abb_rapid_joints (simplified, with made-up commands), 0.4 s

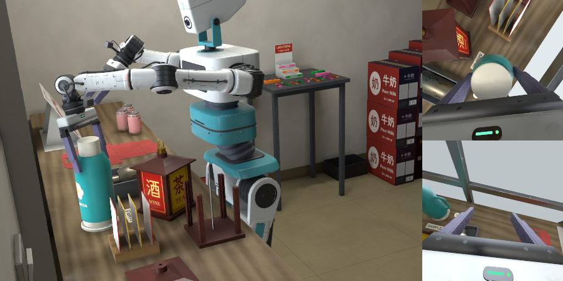R joints 104 57 -77 135 -113 92 -104, 482 -204 345, 73 0 -68, 0 -100 0, 107. L joints 102 2 -112 31 109 -101 149, 600 158 218, -12 18 -98, 85 53 0, 115. Torso joints 400. Base. Camera 946 1778 783, -41 -86 -31, -89 45 -7
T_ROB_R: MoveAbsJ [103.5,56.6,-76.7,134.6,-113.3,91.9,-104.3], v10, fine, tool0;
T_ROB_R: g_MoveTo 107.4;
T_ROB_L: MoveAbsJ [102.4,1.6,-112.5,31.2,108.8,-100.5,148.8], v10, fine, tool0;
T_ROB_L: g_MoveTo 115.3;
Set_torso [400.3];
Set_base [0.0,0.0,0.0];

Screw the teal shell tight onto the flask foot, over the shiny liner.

T_ROB_R: MoveAbsJ [103.5,56.4,-76.8,134.5,-113.4,92.0,-104.2], v10, fine, tool0;
T_ROB_L: MoveAbsJ [100.9,2.1,-112.2,32.3,108.0,-98.9,149.5], v40, fine, tool0;
T_ROB_L: g_MoveTo 105.2;
Set_base [-0.1,0.0,0.0];
